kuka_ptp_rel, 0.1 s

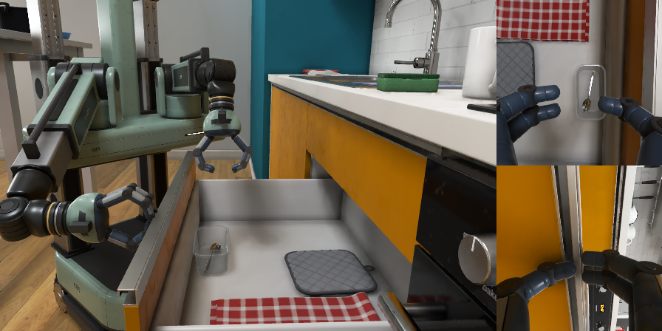R joints 41 65 99 92 -86 -115, 578 -308 640, 71 71 0, 0 0 100, 4, tips 0 -12 131, 12 10 132, -12 10 132. L joints -25 94 10 6 -73 68, 506 -71 660, 28 -24 -93, -72 -70 -3, 40, tips 0 29 130, 12 -28 131, -12 -28 131. Torso joints 347. Camera 1109 -650 902, -65 72 -26, 74 67 1

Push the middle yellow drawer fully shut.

R: GRIP(0.0)
L: PTP_REL {A1 -0.43, A2 1.02, A3 2.9, A4 -1.20, A5 -1.28, A6 0.13}
L: GRIP(39.8)
